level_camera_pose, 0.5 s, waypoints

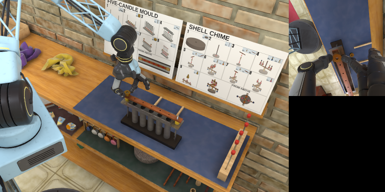R -66 871 925, 1 100 0, 80 -1 60, 24, tips 0 -25 175, 30 103 173, 0 23 178, -30 94 176. Camera 1078, 1 70 72, 100 -1 0
R483718481501600500580499560024t500500500i500500500m500500500r500500500

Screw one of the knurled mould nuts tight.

R484718481501600500531500595035t500494500i500502499m500506500r500504498
